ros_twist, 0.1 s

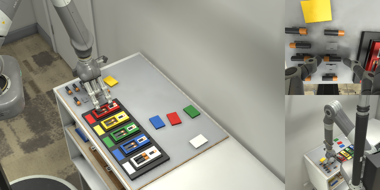R 427 143 39, 2 -5 -100, 29 -96 6, 58, tips 0 -42 176, 30 123 159, 0 40 179, -30 124 158. Base. Camera 299 -1163 1248, 19 70 -69, 96 -29 -2

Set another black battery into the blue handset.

twist: {linear: {x: -0.001, y: 0.000, z: -0.011}, angular: {x: 0.00, y: 0.00, z: 0.00}}
gripper: {position: 0.049}
thumb: {thumb_x: 0.000, thumb_y: 0.025, thumb_z: 0.000}
index: {index_x: 0.000, index_y: 0.000, index_z: 0.000}
middle: {middle_x: 0.000, middle_y: -0.030, middle_z: 0.000}
ring: {ring_x: 0.000, ring_y: 0.000, ring_z: 0.000}
cmd_vel: {linear: {x: 0.000, y: 0.000}, angular: {z: 0.00}}
